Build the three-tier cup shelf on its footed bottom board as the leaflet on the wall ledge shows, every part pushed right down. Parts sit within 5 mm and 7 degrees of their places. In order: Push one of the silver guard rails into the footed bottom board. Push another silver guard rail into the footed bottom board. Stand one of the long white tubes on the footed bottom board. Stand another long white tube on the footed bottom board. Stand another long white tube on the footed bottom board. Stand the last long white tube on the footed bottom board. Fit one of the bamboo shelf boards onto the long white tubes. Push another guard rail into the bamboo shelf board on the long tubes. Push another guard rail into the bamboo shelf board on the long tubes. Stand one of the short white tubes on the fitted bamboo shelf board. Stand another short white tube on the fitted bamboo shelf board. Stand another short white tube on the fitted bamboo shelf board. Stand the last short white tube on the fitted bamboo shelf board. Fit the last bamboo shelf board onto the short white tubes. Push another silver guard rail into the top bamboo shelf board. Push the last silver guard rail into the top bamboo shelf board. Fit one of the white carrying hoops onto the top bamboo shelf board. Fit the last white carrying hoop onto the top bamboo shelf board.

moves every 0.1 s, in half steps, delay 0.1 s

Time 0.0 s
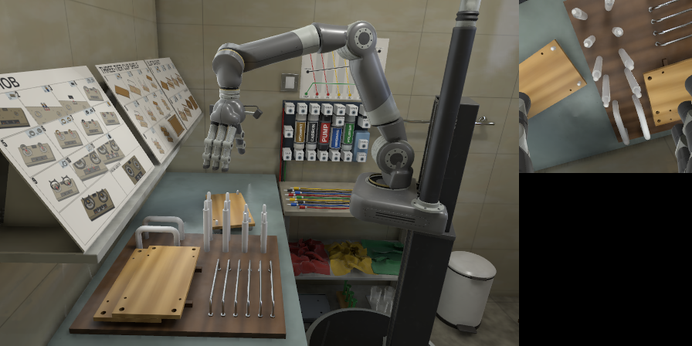C520 R480579513500600500464500407152t500408676i530590678m500590678r470590678e574492537

hold
R500506500
R500518500e500518500
R500534500e500536500
R500544500e500544500
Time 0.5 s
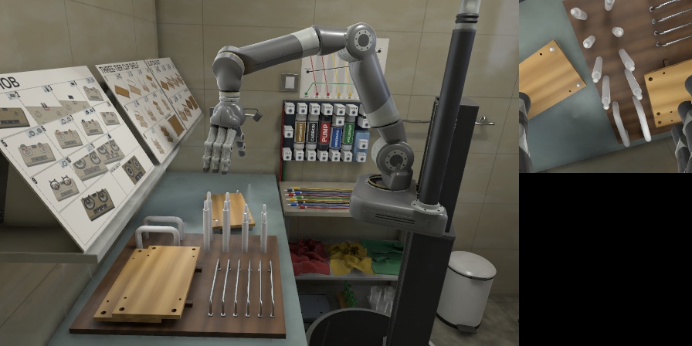C520 R480582512500600500464500407152t500408676i530590678m500590678r470590678e574494537

R500542500e500542500
R501534502e502540499
R500518500e502526499
hold
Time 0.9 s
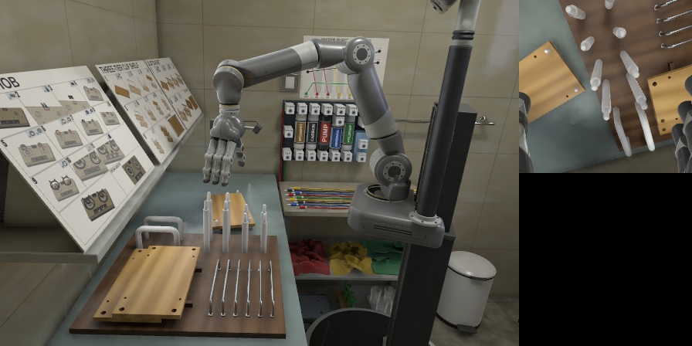C520 R480591513500600500464500407152t500408676i530590678m500590678r470590678e574503537

R500500500
hold
hold
R503502497500502500500t500501500i500499500m500499500r500499500
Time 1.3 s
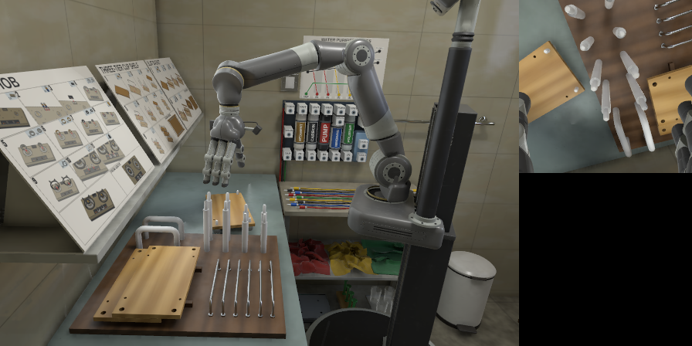C520 R480591512500600500464500407152t500408676i530590678m500590678r470590678e574504537

R513512480497510503500t500509500i500491500m500491500r500491500
R525524460495518509500t500512500i500488500m500488500r500488500
R534532445492526512500t500511499i500489499m500489499r500489499
R537536437490530513500t500508499i500490499m500490499r500490499
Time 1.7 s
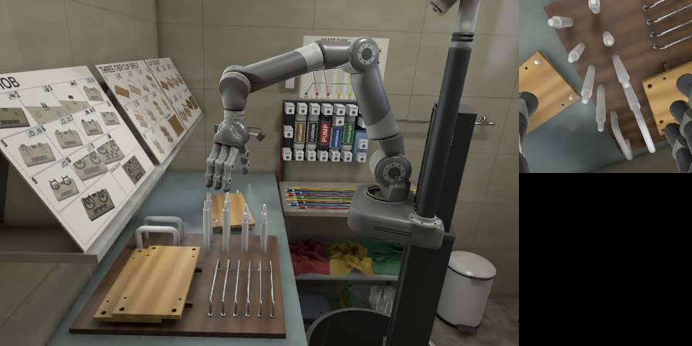C520 R484595506496600498455496411139t500418677i530579679m500579679r470579679e577503536

R537538437492530512500t500507500i500489500m500489500r500489500
R538538435493530514500t500506500i500488500m500488500r500488500
R538538435491530515500t500507500i500488500m500488500r500488500
R538538435490530513500t500508499i500488500m500488500r500488500
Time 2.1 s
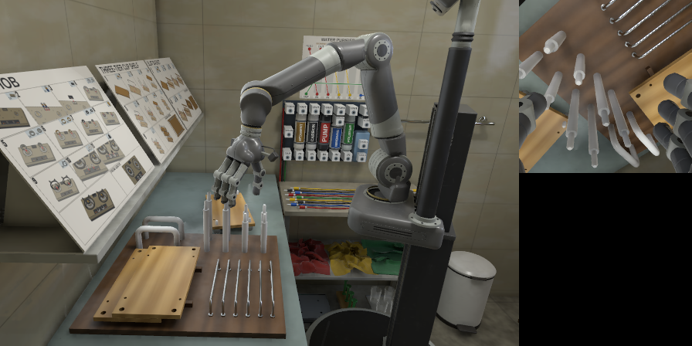C520 R492603492485599494436485425117t500426676i530566678m500566678r470566678e586500532

R538538435490530513500t500508499i500488500m500488500r500488500
R538538435490530513500t500509500i500488500m500488500r500488500
R539538437490530513500t500509500i500488500m500488500r500488500
R537538437491530515500t500511500i500488500m500488500r500488500
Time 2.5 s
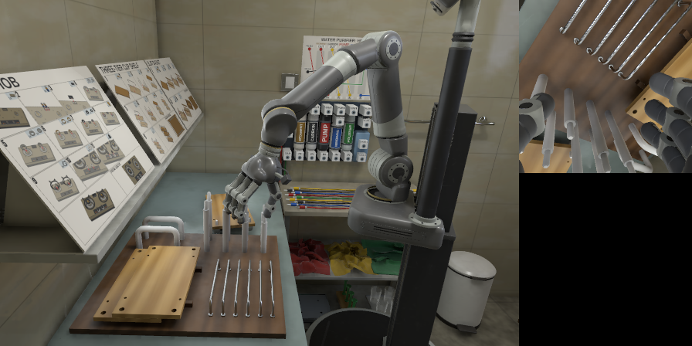C520 R500612477474596492422474443093t500435676i530551678m500551678r470551678e591498529

R535536438490528513500t500511500i500488500m500488500r500488500
R534534441492526512500t500511500i500488500m500488500r500488500
R533534443492526512500t500510500i500488500m500488500r500488500
R531534444492526512500t500512500i500488500m500488500r500488500
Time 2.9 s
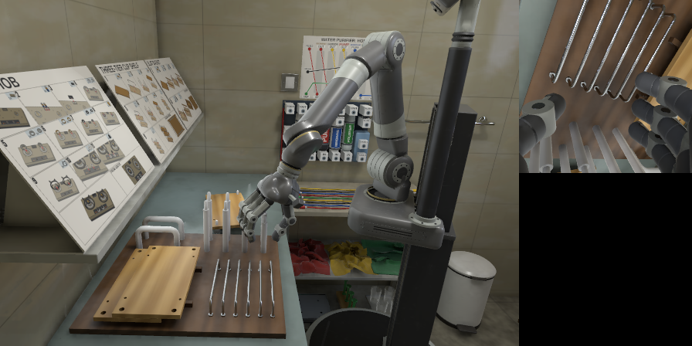C520 R507620464463593493415463463067t500447676i530537678m500537678r470537678e592498524

R531532444492526512500t500512500i500488500m500488500r500488500
R533534443491528510500t500512500i500488500m500488500r500488500
R534536441492528512500t500512500i500495500m500495500r500495500
R534540441492528512500t500512500i500496500m500496500r500496500
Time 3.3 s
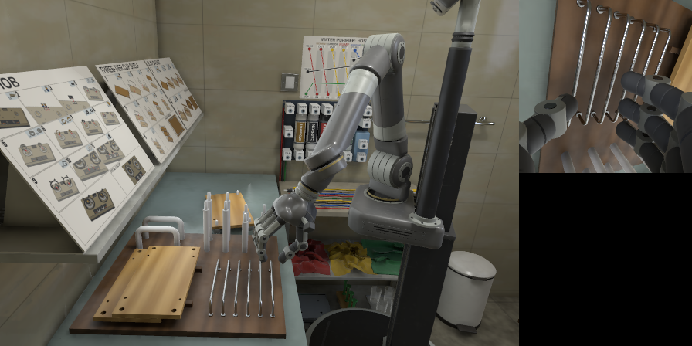C520 R514628451454589496413454484039t500460676i530522678m500522678r470522678e590501515

R531544444492526512500t500513500i500498500m500498500r500498500
R521548466495518509500t500513500
R509544485t500503499i500497499m500497499r500497499
R501526497498502501500t500509496i500494498m500494498r500494498
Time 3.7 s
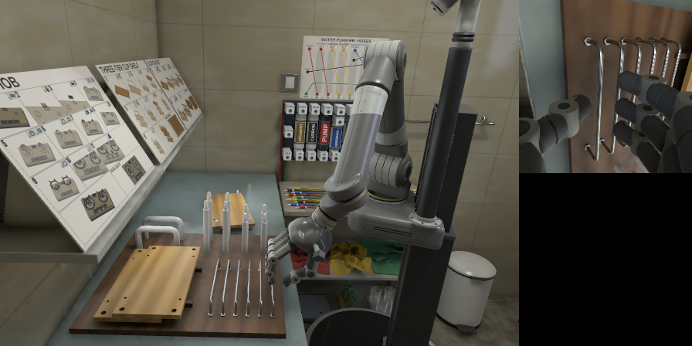C520 R520638441448585500415448499023t500474676i530520678m500520678r470520678e587505502

Rt500503499i500499500m500499500r500499500
Rt500509498i500497499m500497499r500497499
Rt500511497i500496499m500496499r500496499
R498502501t500499502i500503501m500503501r500503501
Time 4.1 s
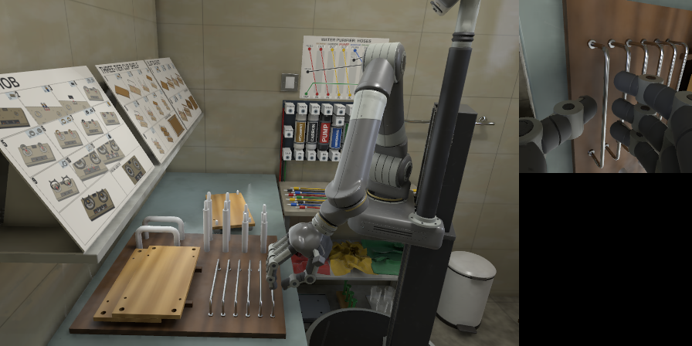C520 R520640441448585500415448500013t500480674i530516677m500516677r470516677e586507499

R492512497
R485522495
R483524496
R487522499
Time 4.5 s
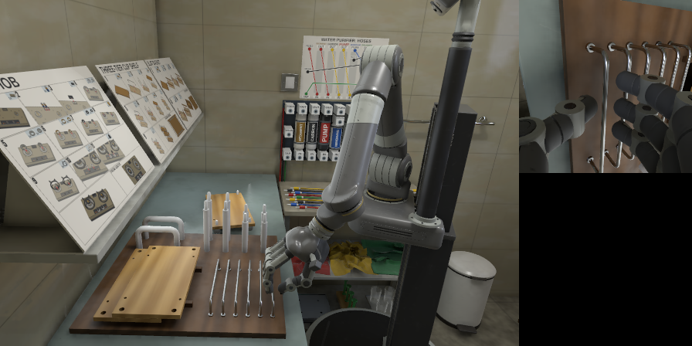C520 R517643440448585500415448500017t500479676i530519678m500519678r470519678e584508498

R492512501
hold
hold
hold
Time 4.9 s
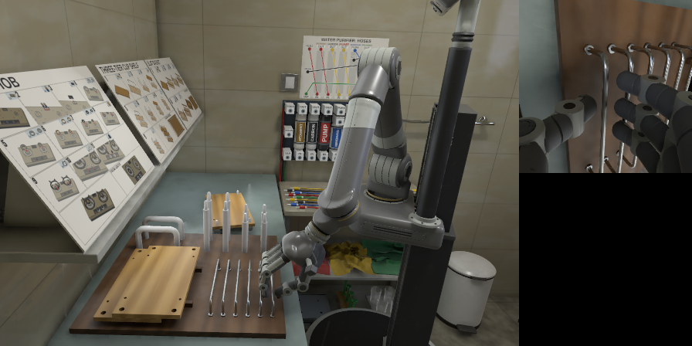C520 R516645441448585500415448500018t500478676i530520678m500520678r470520678e582510496

hold
Rt500505500i500495500m500495500r500495500
hold
Rt500506500i500495500m500495500r500495500
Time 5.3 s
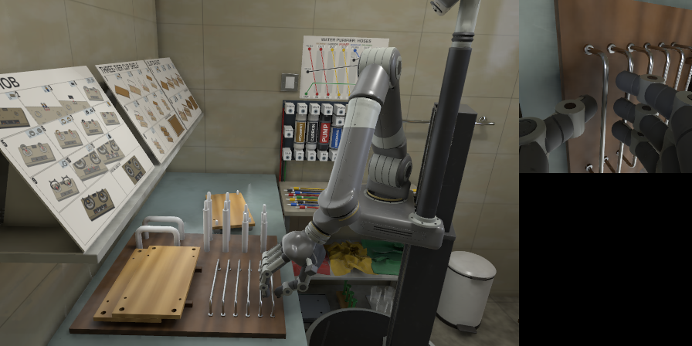C520 R516645441448585500415448500014t500480676i530518678m500518678r470518678e582510496

Rt500505500i500495500m500495500r500495500
Rt500505500i500495500m500495500r500495500
Rt500505500i500495500m500495500r500495500
Rt500501500i500494500m500494500r500498500
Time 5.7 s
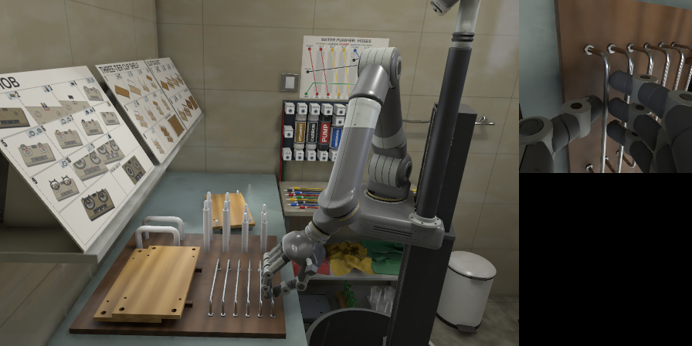C520 R516645440448585500415448500003t500485676i530512678m500512678r470512678e582510496

Rt500506497i500497498m500497498r500497498
Rt500514494i500494497m500494497r500493497
Rt500521489i500491495m500491495r500490495
R500494500t500521489m500490495
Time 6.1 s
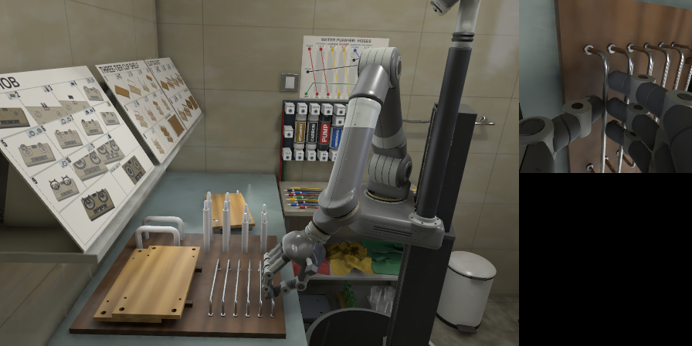C520 R516645441448585500415448500001t500487676i530510678m500511678r470511678e582510496

R500470500i500489495m500489495r500489495
R500444504t500520490
R497426520501498502500r500489496
R493418535
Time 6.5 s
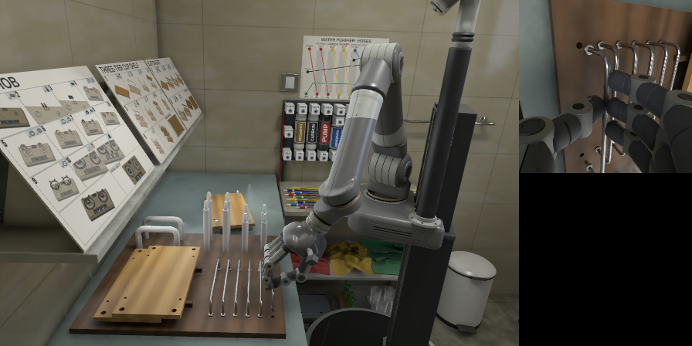C520 R516637441447585500415447500000t500488675i530511678m500511678r470511678e585507500

R492412544501496502500
R490410549502496504500
R489410554502498504500
R489412554503498503500
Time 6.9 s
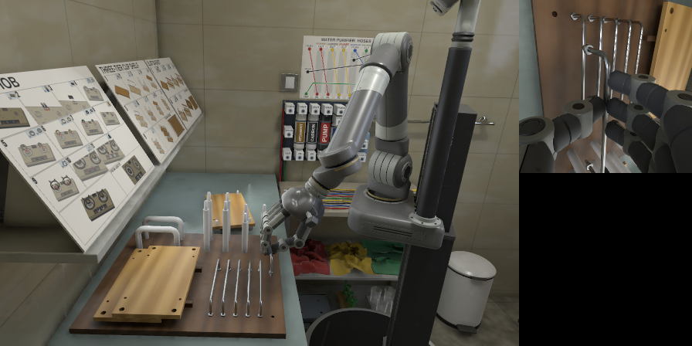C520 R514617451445584498416445497000t500488675i530510678m500511678r470511678e595499514

R485414558503496503500
R480420562501496502500
R472428570501496502500
R466436576
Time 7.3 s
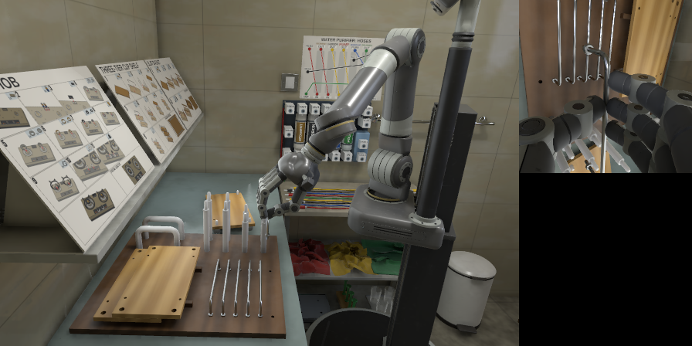C520 R510599465444582497418443494000t500488675i530510678m500511678r470511678e609495528

R461446580501498502500
R457456584501496502500
R451466587503496501500
R449474587
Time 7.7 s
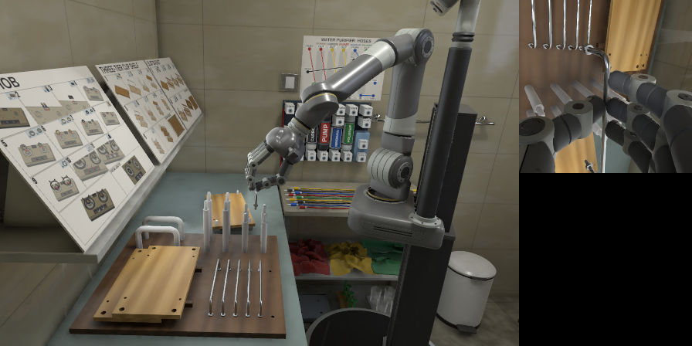C520 R501587483443582496419443492000t500488675i530510678m500511678r470511678e618495535

R447480588501498502500
R445486589501496502500
R446496591502496499500
R446504591502496499500
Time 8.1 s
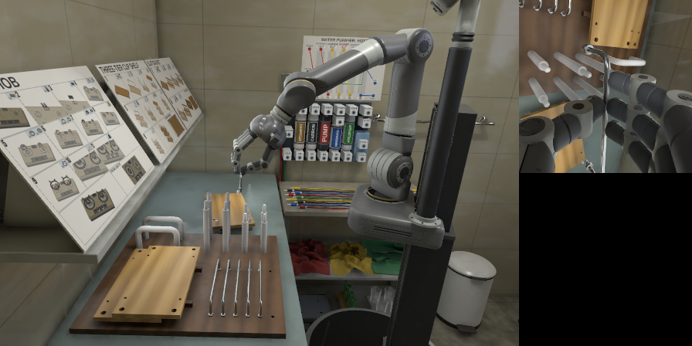C520 R489584503443582495419442489000t500488675i530510678m500511678r470511678e618495537

R446512591500496500500
R450522589500496500500
R454534588500496500500
R458544584499496498500
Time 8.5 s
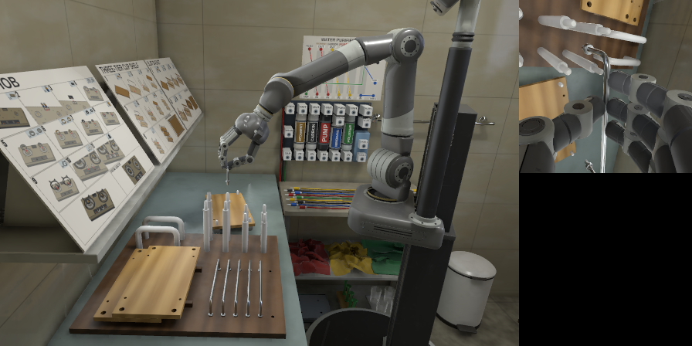C520 R478588523444582493419443487000t500488675i530510678m500511678r470511678e610495536

R461552580501496497500
R466562576501496497500
R472572570499496498500
R475578566499496498500
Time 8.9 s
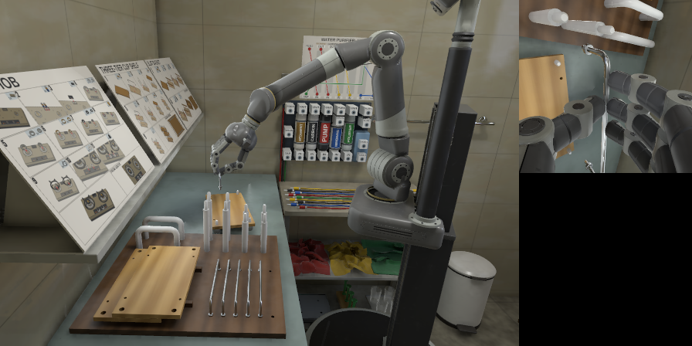C520 R469600540446584491418446484000t500488675i530510678m500511678r470511678e596497533

R478580563499496498500e423522507
R479580560499496498500e426526515
R480580558501496497500
R483578554501496497500
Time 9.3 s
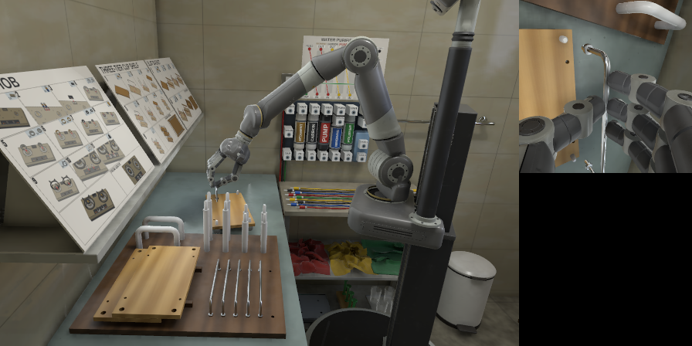C520 R464618554449585489417447482000t500488675i530510678m500511678r470511678e579502535

R487570538
R493558520
R499548507
R502538499
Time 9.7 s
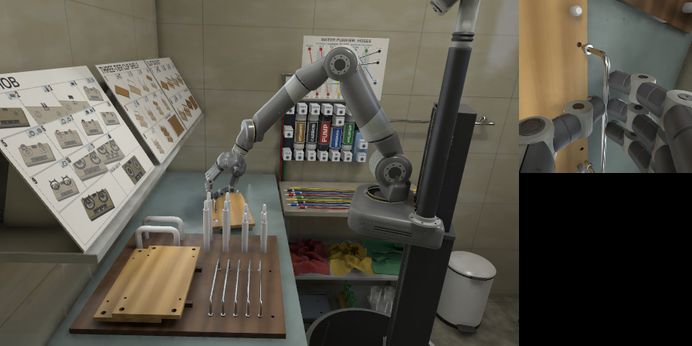C520 R462633562450586489416448481000t500488675i530510678m500511678r470511678e567508542

R501522497t500519491r500488495
hold
hold
hold
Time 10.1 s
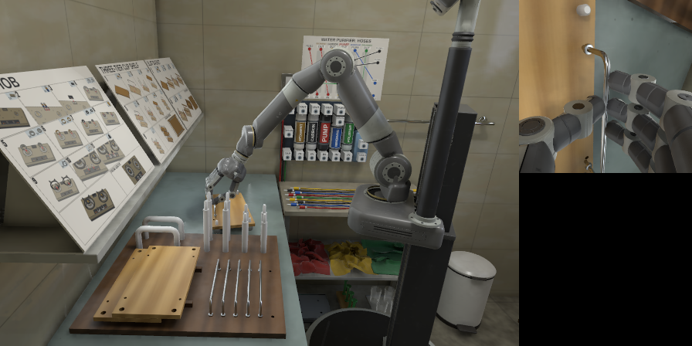C520 R462637561450586489417448481000t500488675i530510678m500511678r470511678e564510544

R497502499498500505500
R497504499499500509500
R498506501500502506500
R497506499
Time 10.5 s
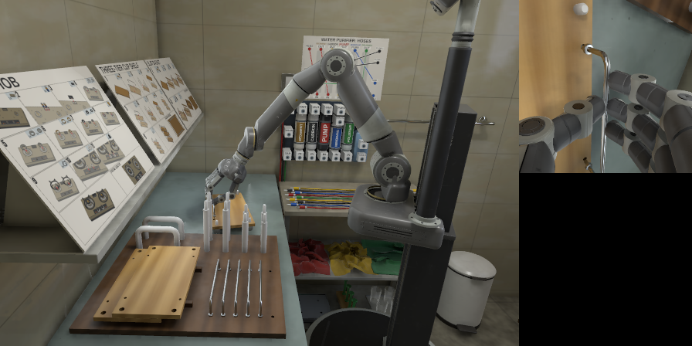C520 R461638561446584489419445481000t500488675i530510678m500511678r470511678e565510546

R498508501
R498508501
hold
hold
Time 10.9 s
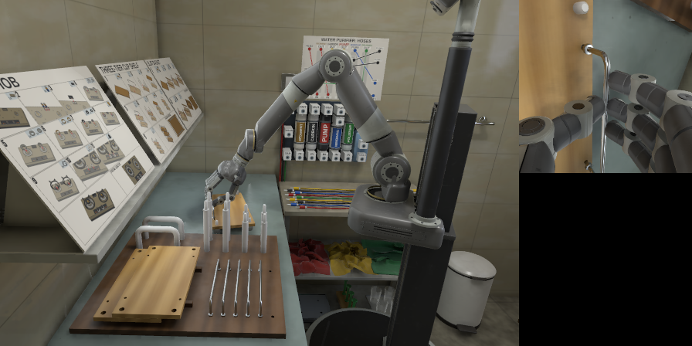C520 R461640561446583489419445482000t500488675i530510678m500511678r470511678e564511548

hold
R501504502
R503508501
R502512499
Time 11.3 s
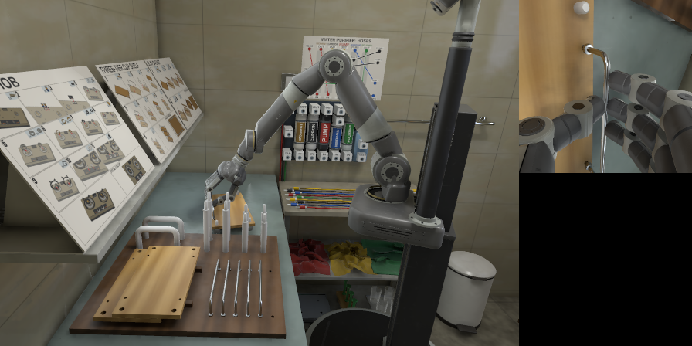C520 R461640561446583489419445482000t500488675i530510678m500511678r470511678e563511548

R502510499
hold
hold
hold
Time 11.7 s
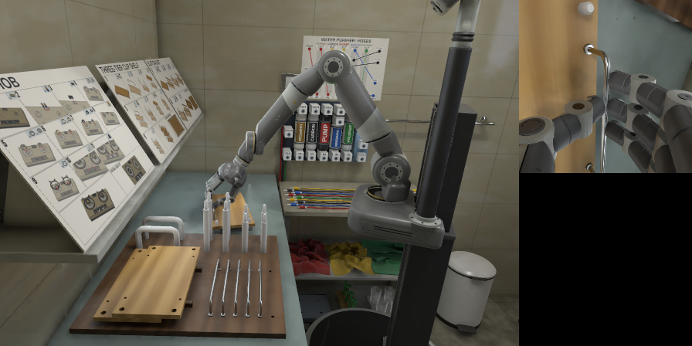C520 R461642561446583489419445482000t500488675i530510678m500511678r470511678e563512549

Rt500510496i500494498m500494498r500494498
R500500500t500499500i500499500m500499500r500499500
Rt500499500i500501500m500501500r500501500
Rt500498500i500503500m500503500r500503500
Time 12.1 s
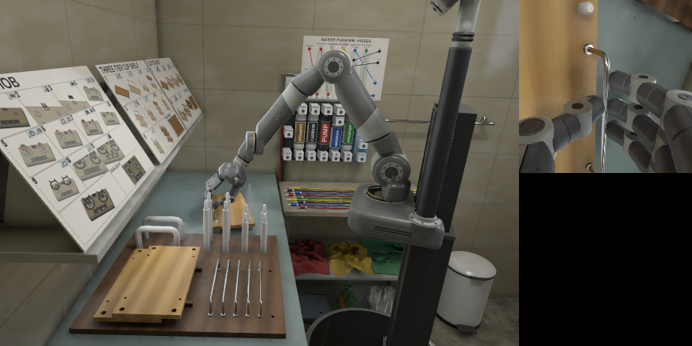C520 R461641561446583489419445482002t500486676i530511678m500511678r470511678e563512549

Rt500497500i500504500m500504500r500504500
Rt500493500i500507500m500507500r500508500
Ri500506500r500506500
R503494501
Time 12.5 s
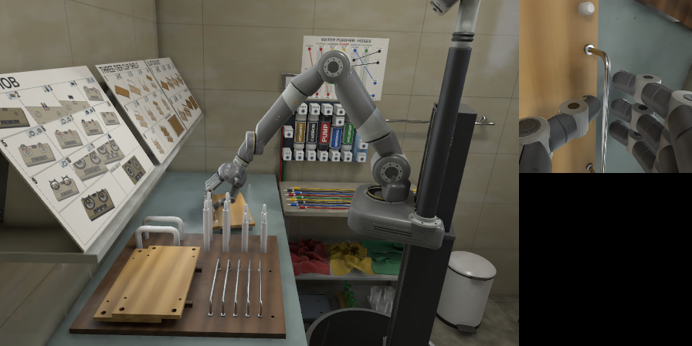C520 R461642561446583489419445482012t500482676i530517678m500517678r470517678e563512549

R516474502
R530454501
R536438483
R533430463498502501500
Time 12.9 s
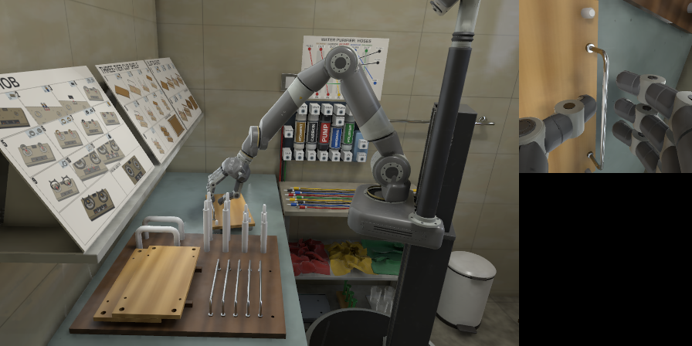C520 R466634561445583489419444482018t500479676i530519678m500519678r470520678e568508547

R529426445498504501500
R528426437
R528428430499504498500
R528434426499504498500
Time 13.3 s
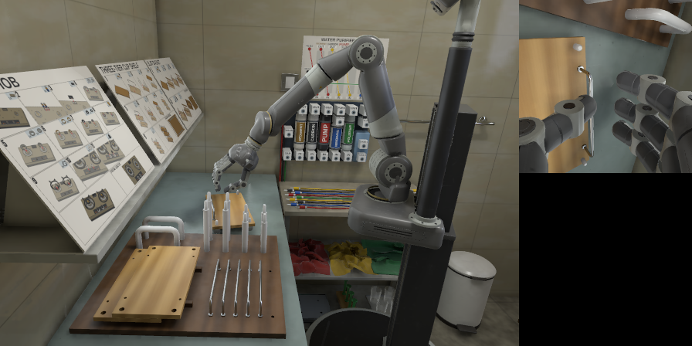C520 R472618549444582489419443484018t500478676i530519678m500519678r470520678e584500539

R533442422499504498500
R536450419497504499500
R539462415500504500500
R540474413500504500500
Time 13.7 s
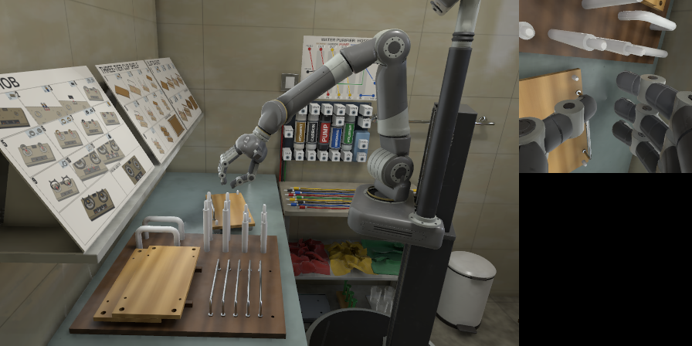C520 R480606531444582490418443488018t500478676i530519678m500519678r470520678e600496534

R541486410499504498500
R542496407499506498500
R542506407499506498500
R540512406499504498500
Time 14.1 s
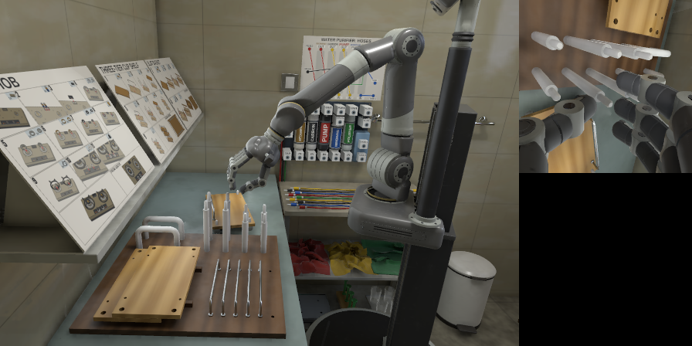C520 R489603511444583492418444490018t500478676i530519678m500519678r470520678e610495535

R537520405499504498500
R535526406499504498500
R534530408501504497500
R533532407501504497500
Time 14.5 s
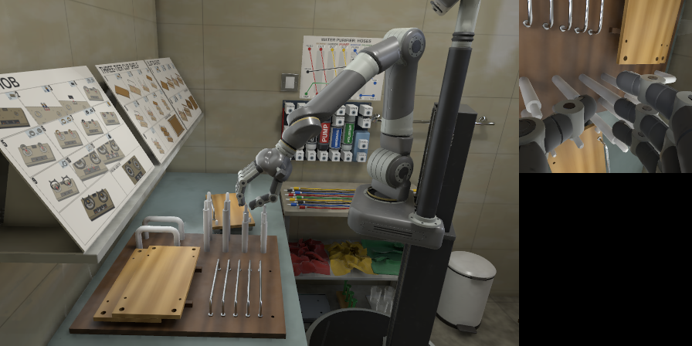C520 R498608490445583494417445493018t500478676i530519678m500519678r470520678e609495532

R532536407499504498500
R530538410499504498500
R529540411499504498500
R528542409499504498500
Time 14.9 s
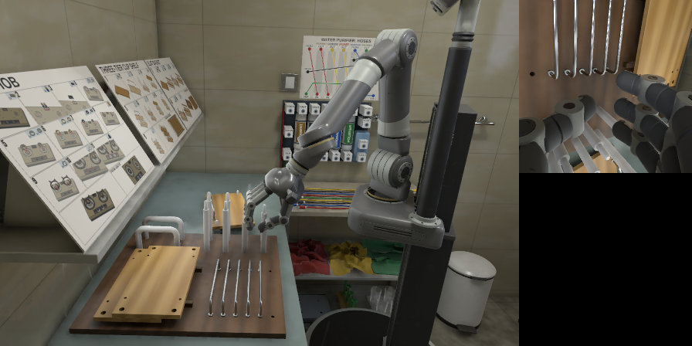C520 R505616470446584497416446495018t500478676i530519678m500519678r470520678e601497525

R529542411499504498500e463518440
R529542411499504498500e467522436
R527542413499504498500
R523544424499504498500
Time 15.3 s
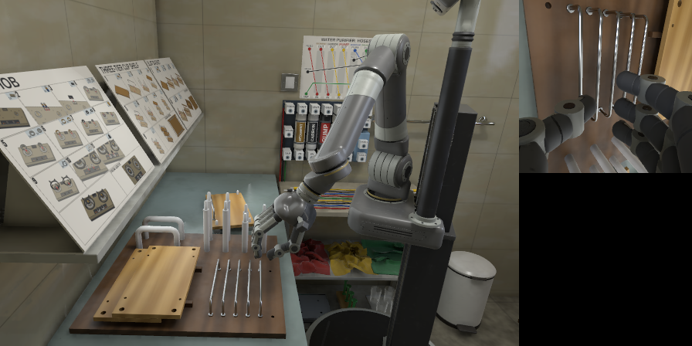C520 R511626450447585499415447498018t500478676i530519678m500519678r470520678e592501512

R516548448
R510548477
R504530494
hold
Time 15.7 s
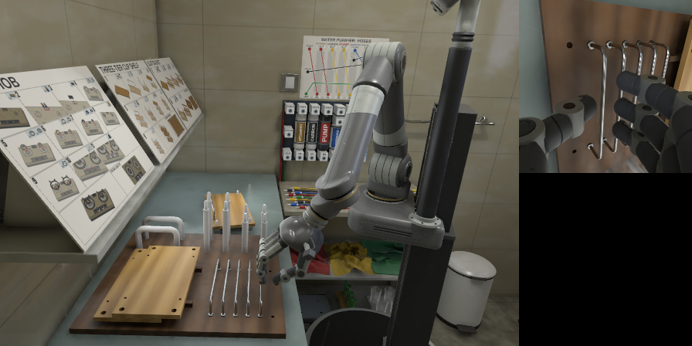C520 R514636440448585500415448500018t500478676i530519678m500519678r470520678e586506500

R501500502
hold
R498502501
R492512501
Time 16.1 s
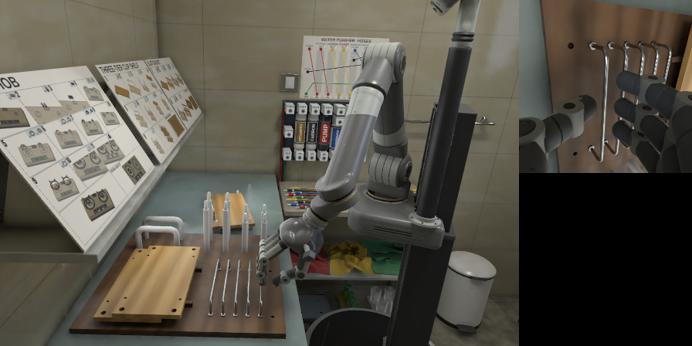C520 R514636440448585499415448500018t500478676i530519678m500519678r470520678e586507500

R485524500
R483528500
R483526500
R483524500
